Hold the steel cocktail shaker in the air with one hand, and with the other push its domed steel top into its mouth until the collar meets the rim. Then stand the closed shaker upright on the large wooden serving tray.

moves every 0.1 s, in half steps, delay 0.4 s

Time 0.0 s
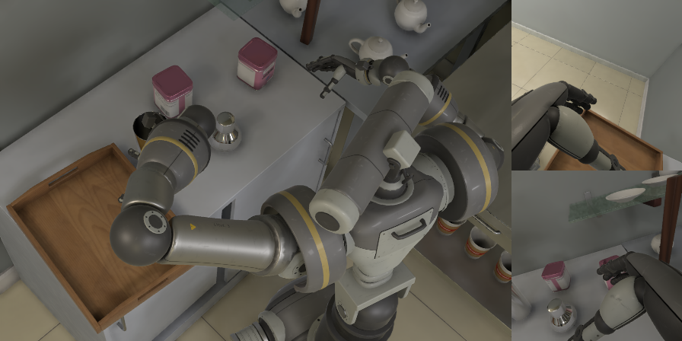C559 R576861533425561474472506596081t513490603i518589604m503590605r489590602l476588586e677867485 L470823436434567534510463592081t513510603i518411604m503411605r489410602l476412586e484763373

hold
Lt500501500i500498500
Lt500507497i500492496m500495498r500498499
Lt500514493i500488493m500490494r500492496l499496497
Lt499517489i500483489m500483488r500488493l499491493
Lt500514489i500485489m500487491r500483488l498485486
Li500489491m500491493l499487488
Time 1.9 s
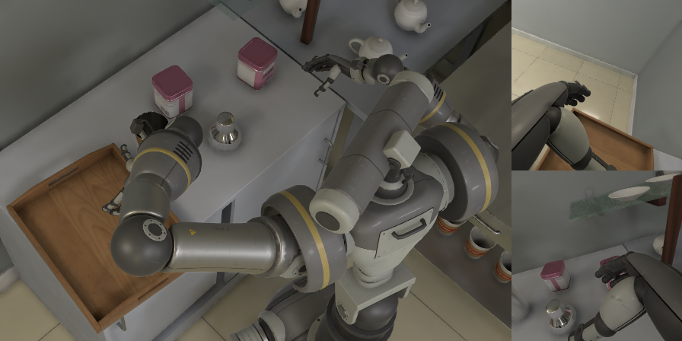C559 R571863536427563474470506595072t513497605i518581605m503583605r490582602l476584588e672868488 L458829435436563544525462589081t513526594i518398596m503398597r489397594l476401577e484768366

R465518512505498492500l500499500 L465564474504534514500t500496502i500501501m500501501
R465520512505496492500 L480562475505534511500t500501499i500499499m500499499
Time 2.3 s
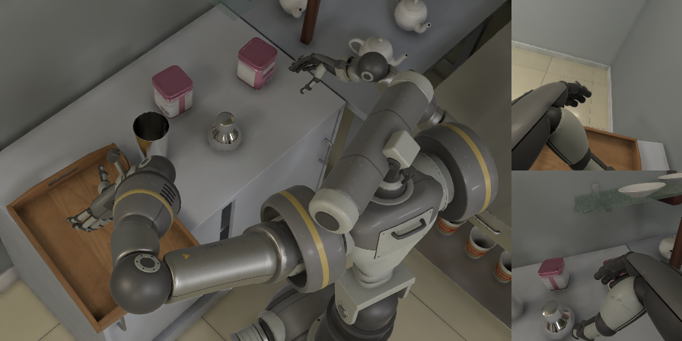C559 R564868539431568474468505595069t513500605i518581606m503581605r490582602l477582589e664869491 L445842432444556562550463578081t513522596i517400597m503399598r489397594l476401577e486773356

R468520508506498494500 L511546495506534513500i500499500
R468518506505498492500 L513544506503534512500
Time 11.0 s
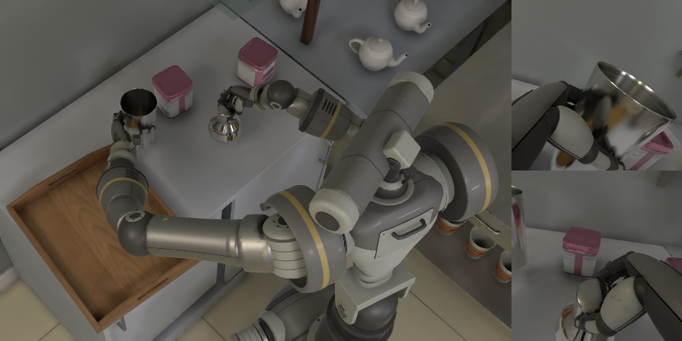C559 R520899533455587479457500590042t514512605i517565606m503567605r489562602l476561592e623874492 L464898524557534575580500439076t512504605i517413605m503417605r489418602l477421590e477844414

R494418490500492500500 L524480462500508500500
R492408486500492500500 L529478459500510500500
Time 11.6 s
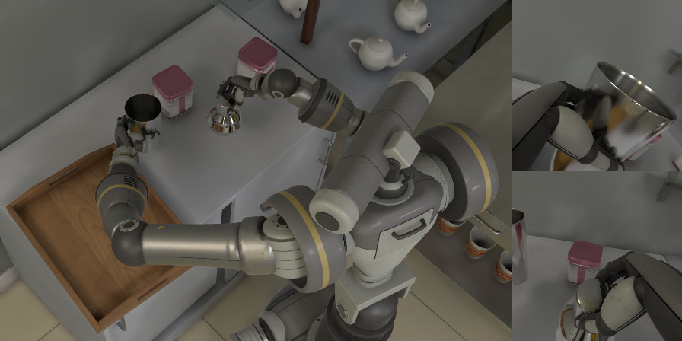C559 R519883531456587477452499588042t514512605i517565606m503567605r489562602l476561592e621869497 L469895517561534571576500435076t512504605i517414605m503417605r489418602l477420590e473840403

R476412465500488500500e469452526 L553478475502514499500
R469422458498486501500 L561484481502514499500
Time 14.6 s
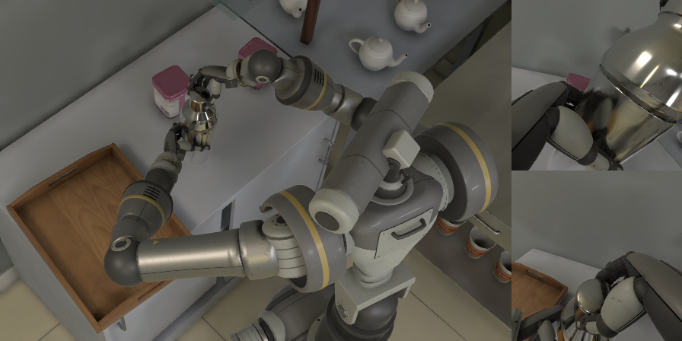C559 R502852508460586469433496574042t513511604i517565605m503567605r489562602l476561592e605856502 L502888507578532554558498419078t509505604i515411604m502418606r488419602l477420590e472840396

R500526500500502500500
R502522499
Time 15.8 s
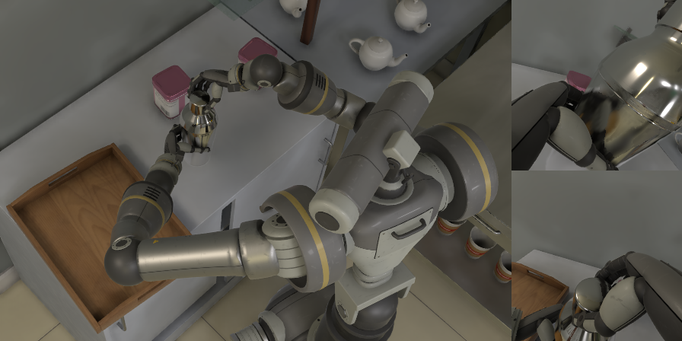C559 R503855508457584467433495574041t518511604i518565605m504566604r490561601l476561592e607859501 L502889507578530554558496419078t505506604i514412604m501418606r488419602l477420590e472840396

hold
R500520500501502497500 L500484504504500502500
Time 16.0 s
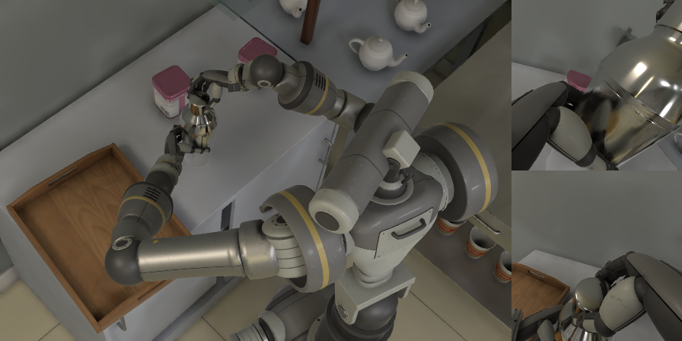C559 R503856508457584466433496574041t518511604i518565605m504566604r490560601l476561592e607859501 L502889507578529555558496419078t506506604i514412604m501418606r488419602l477420590e473840396

R500514500 L501488502
R500510500500500500500 L500494500503500501500
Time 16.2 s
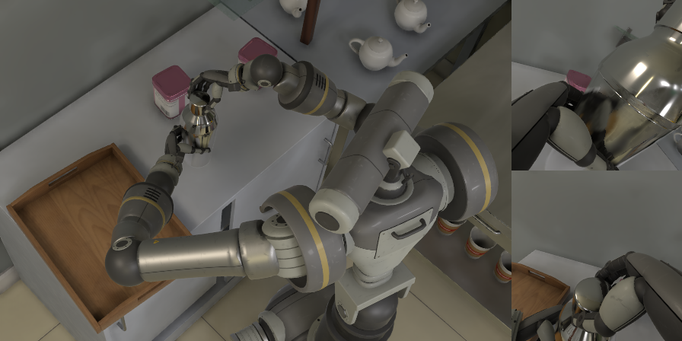C559 R503856508457584466433496574041t518511604i518565605m504566604r490560601l476561592e607859501 L503889507579529554558496419078t506506604i514412604m501418606r488419602l477420590e472840396

R500506500t499535490i499481496m500491499r500497500 L499496498501500502500
Rt499512498i500493499m500497499r500499500 L500496500
Rt500499500i501500500m501500500r500501500
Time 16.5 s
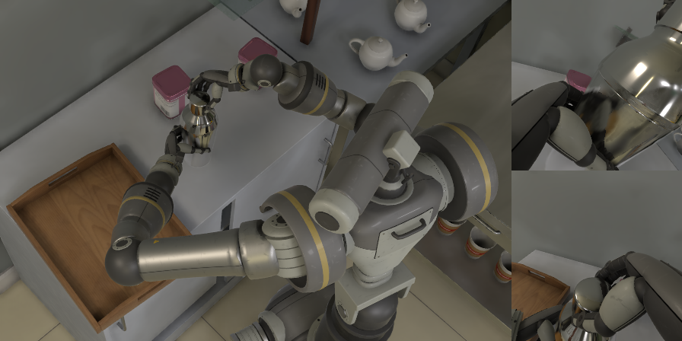C559 R503856508457584467433495574041t518511604i518565605m504566604r490560601l476561592e607859501 L503889507579529554558496418078t506506604i515412604m501418606r488419602l477420590e472840396

Ri500501500l500501500
Rt499500500m500501500r500502500l500502500 L499498498
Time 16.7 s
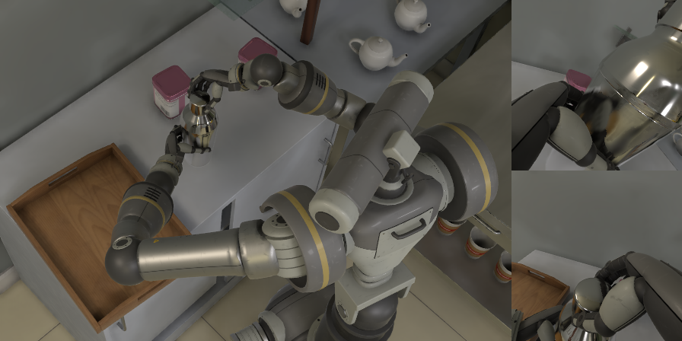C559 R503856508457584466433495574042t518511604i518565605m504566604r490560601l476561592e607859501 L503890507579528554557495418078t507506604i516412604m502418606r488419602l477420590e472840397

Rt499501500i499501500m500502500
Rt499499500i500503500m499504500r500503500l500504500
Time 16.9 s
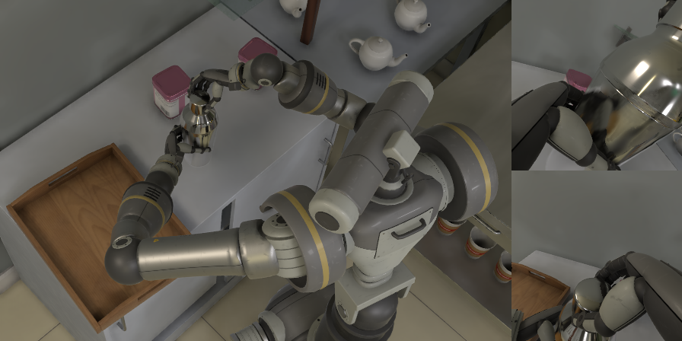C559 R503855508457584466433495574043t518510604i518565605m504566604r489560602l476561592e607859501 L503889507579529554557496418078t508506604i516412604m502418606r488419602l477420590e472840397

Rt497495500i500506500m500507500r500508500l501507500 Lt504452498r501507501
Rt495492500i500509500m499509501r500512500l500513500
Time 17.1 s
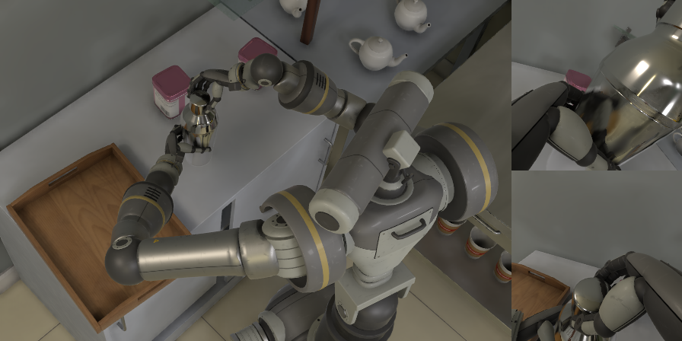C559 R503856508457584466433495574046t519508604i519566605m505566604r489561602l476561592e607859501 L503889507579529554558496418078t508506604i517412605m502418606r489419602l477420590e472840396

Rt495491500i500510500m500511501r500513500l500513498
Rt497493500i499510500m500511500r500512500l500511497
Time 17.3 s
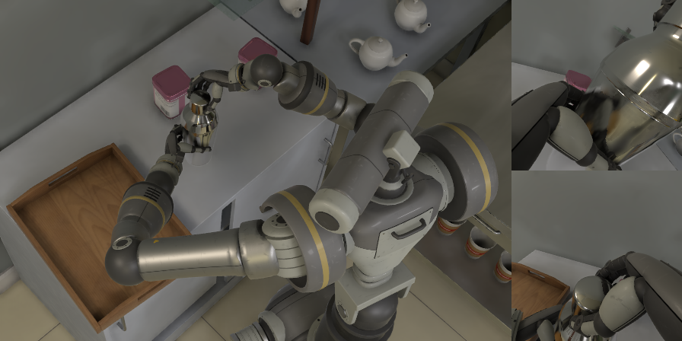C559 R503856508457584466433496574047t519508604i518567605m504568604r489562602l476563592e607859501 L503889507579529554558497418078t509506604i517412605m502418606r489419602l477420590e472840396

Rm500507500
Rt499499500i500502500m500502500
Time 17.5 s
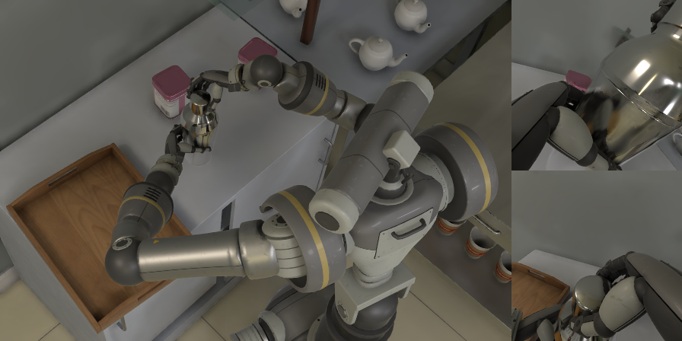C559 R503857508457584466433496574054t517505604i518571606m504572605r489567602l477568592e607859501 L503889507579529554558497418078t508506604i517413605m503418606r489419602l477420590e472840396

Rm500499500
R500498500i500499500m500498500
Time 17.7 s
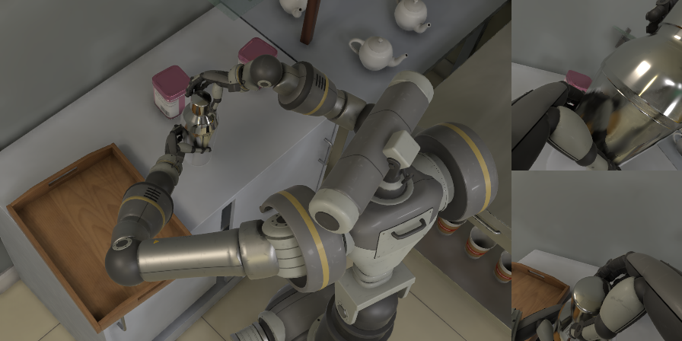C559 R503857508457584466433496574067t514499604i518578606m504579605r489576602l476577591e607859501 L503889507579529554558497418078t508507604i517413605m503419606r489419602l477420590e473840396

R504492502t500501500m500498500e504492507
R508484505
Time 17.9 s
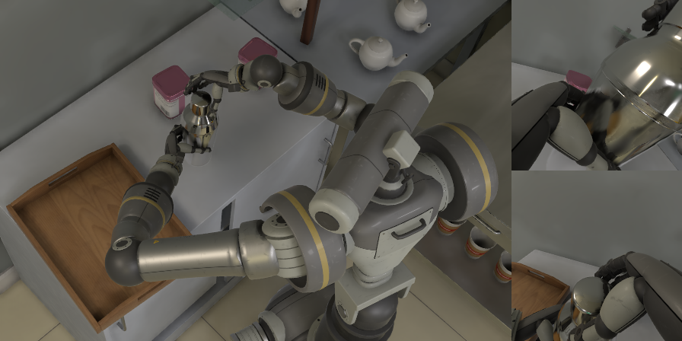C559 R503857508457584466433496574074t513497604i517582606m504584605r489581602l477581589e607859501 L503889507579529554558497418078t508507604i517413605m503419606r489419602l477420590e472840396

R515474512
R521462520499500498500
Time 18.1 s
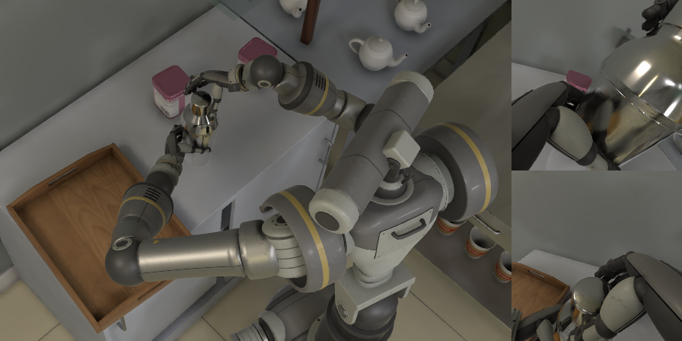C559 R503856508457584466433496574073t513497604i518581606m504583605r489581602l476582589e607859501 L503889507579529554558497418078t508507604i517413605m503419606r489419602l477420590e473840396

R531450531500500496500e520456540
R539444537501500494500e529444548
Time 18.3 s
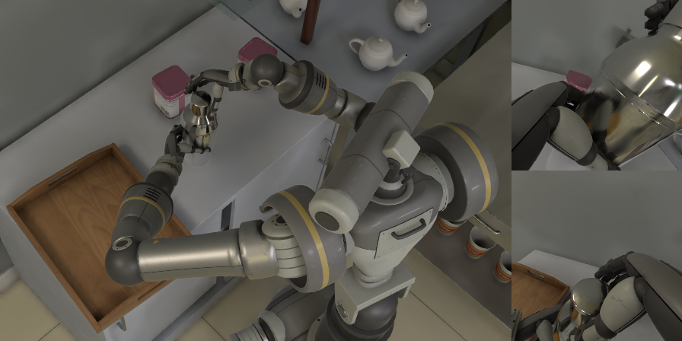C559 R504855509457584466433495574072t513498604i518581606m504582605r489581602l476582589e608858502 L503889507579529554558497418078t508507604i517413605m503419606r489419602l477420590e473840396

R546444540501502494500 L493494497500498500500
R545450538499502494500 L483492492499496503500
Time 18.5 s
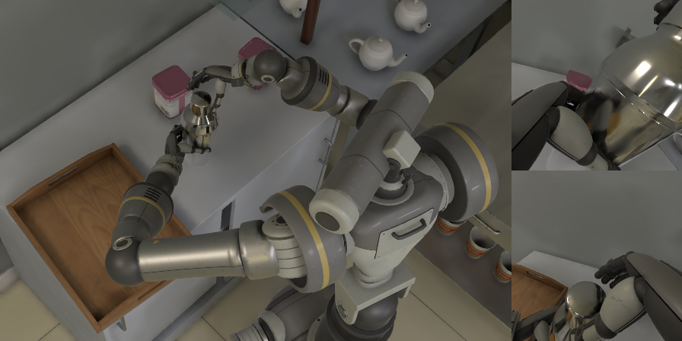C559 R506851511458584466433496574071t513498604i518581606m504582605r489581602l476582589e609856504 L503889507579529554558497418078t508507604i517413605m503419606r489419602l477420590e473840396

R536462532499500494500 L465490482500492504500t506451498i498523503r501506500
R527474525 L448486473500488504500
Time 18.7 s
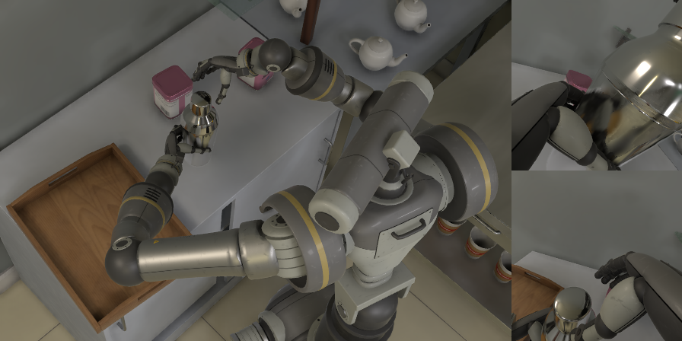C559 R510845515459585467433497574071t513498604i518581606m504582605r489581602l476582589e612850509 L503889507579529554558497418078t508507604i517413605m503419606r489419602l477420590e473840396

R516486514 L432482462500484504500
R506494506 L418480454500482504500e493468450
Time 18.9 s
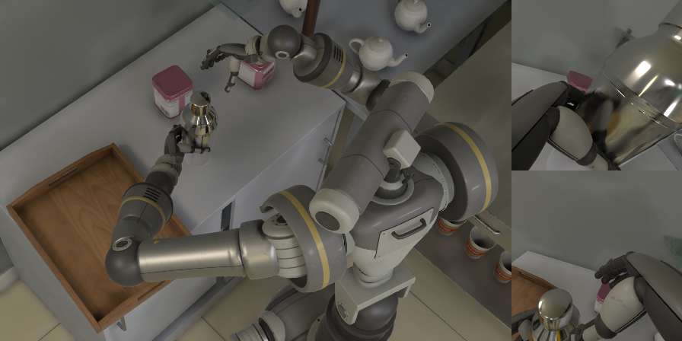C559 R515840519461586467434499575071t513498604i518581606m504582605r489581602l476582589e614846512 L501889506578530556559497419078t508507604i517413605m503419606r489419602l477420590e472840395

L415486446501480502500e496468451
L416490444502478499500
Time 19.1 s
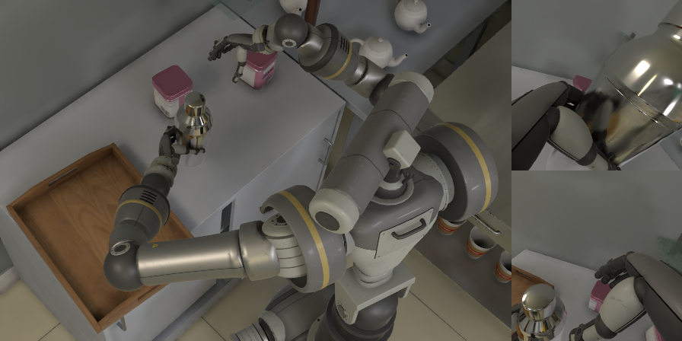C559 R518837522462586466433500575071t513498604i518581606m504582605r489581602l476582589e616844513 L495888504575531559562498422078t508507604i516413605m503419606r489420602l477420590e472839391

R502500499 L421498436501476497500
L423504432501476497500
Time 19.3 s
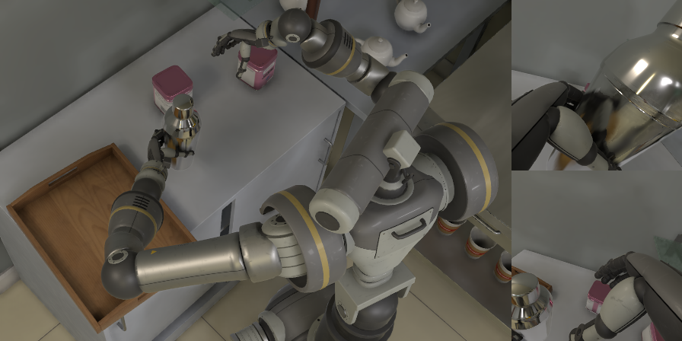C559 R519836523462586466433500575071t513498604i518581606m504582605r489581602l476582589e616844514 L487886499570533564568499426078t508507604i516413605m503419606r489420602l477420590e471836385

R503500501 L430514428502476499500
R503500501 L436520427503476498500
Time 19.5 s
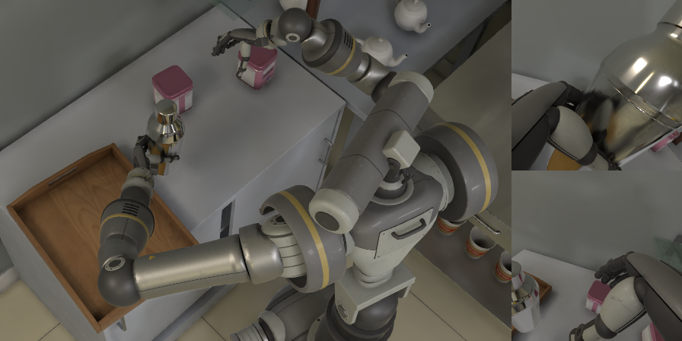C559 R519836523462586466433500575071t513498604i518581606m504582605r489581602l476582589e616844513 L477885493565532569573499432078t508507604i516413605m503419606r489420602l477420590e471833380

L448530431502480496500
R502500499 L459538441502486499500
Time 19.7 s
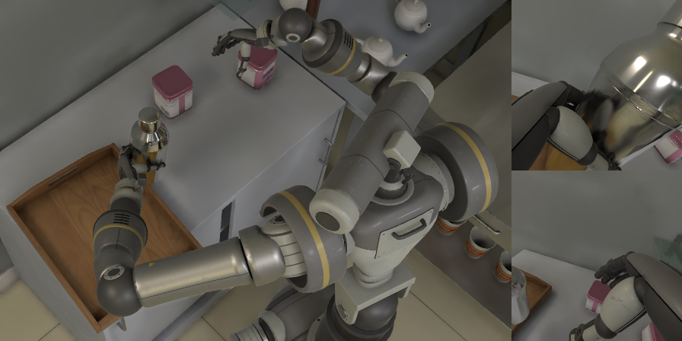C559 R519836523462586466433500575071t513498604i518581606m504582605r489581602l476582589e617844513 L469885486558531575579499439078t508507604i516413605m503419606r489420602l477420590e472830375

L473550456500492500500
L484552470502496499500t504451497r502506500
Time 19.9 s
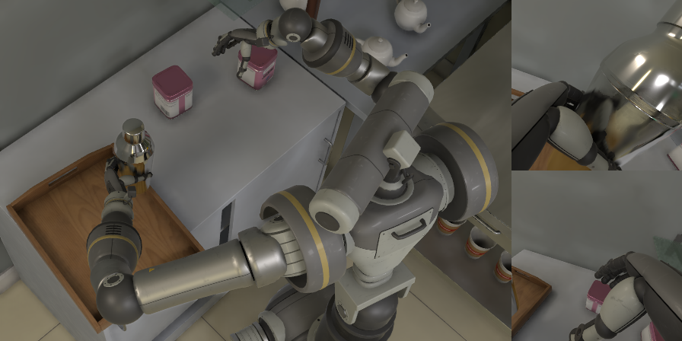C559 R519836523462586466433500575071t513498604i518581606m504582605r489581602l476582589e617844513 L461888478551530580584499446078t508507604i516413605m503419606r489420602l477420590e472828371

L493548485
L498542497
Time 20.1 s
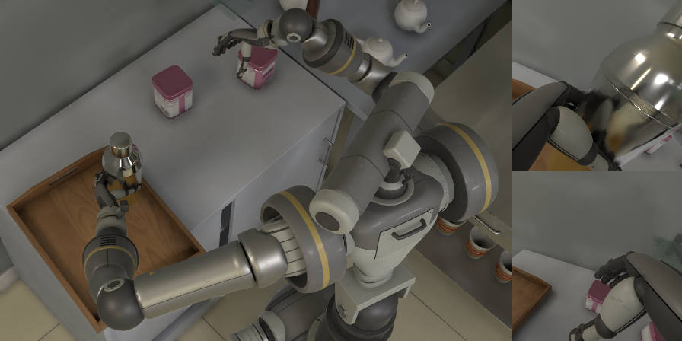C559 R519836523462586466433500575071t513498604i518581606m504582605r489581602l476582589e617844513 L456892472547529583587499451078t508507604i516413605m503419606r489420602l477420590e473828369

L501528502
L500516500
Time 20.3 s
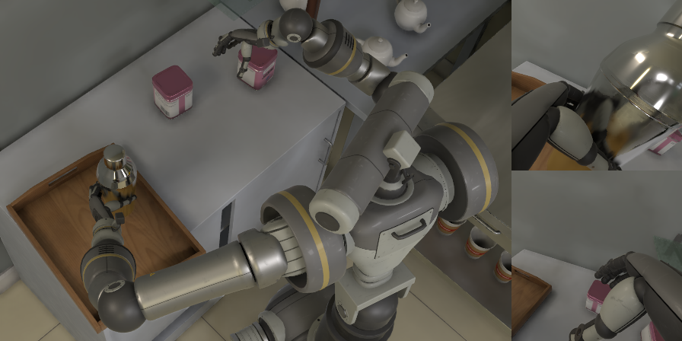C559 R519836523462586466433500575071t513498604i518581606m504582605r489581602l476582589e617844513 L454898468546529584588498453078t508507604i516413605m503419606r489420602l477420590e473831370

L500506500
hold
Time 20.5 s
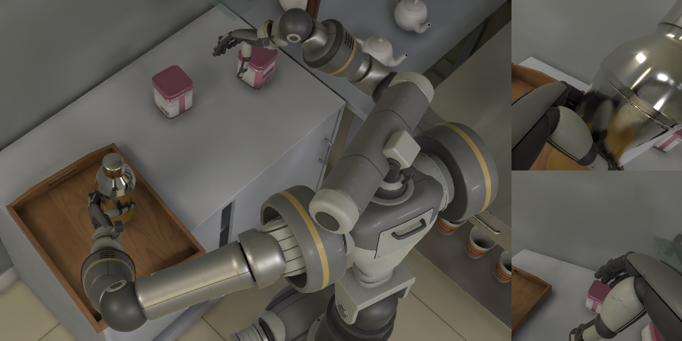C559 R519836523462586466433500575071t513498604i518581606m504582605r489581602l476582589e617844513 L454902468546528584588498453078t508506604i516413605m503419606r489419602l477420590e474834371

hold
hold
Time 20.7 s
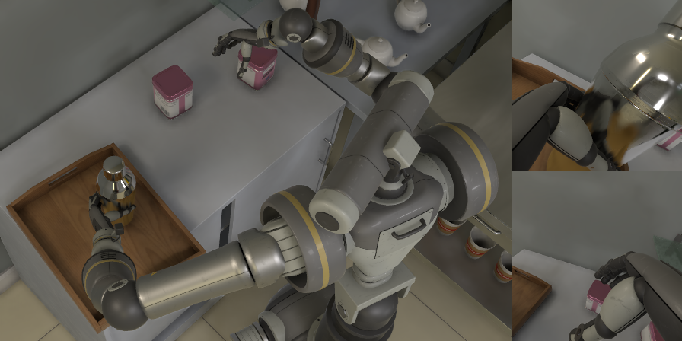C559 R519836523462586466433500575071t513498604i518581606m504582605r489581602l476582589e617844513 L454904468546528584588498453078t508506604i516413605m503419606r489419602l477420590e474836372

L499500498
L499502498
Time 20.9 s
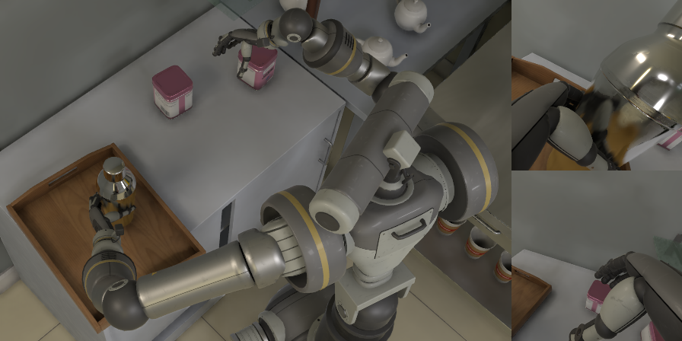C559 R519836523462586466433500575071t513498604i518581606m504582605r489581602l476582589e617844513 L454905468546528584588498453078t508506604i516413605m503419606r489419602l477420590e474836372

L500506500
L500508500
L502508499
L502508499
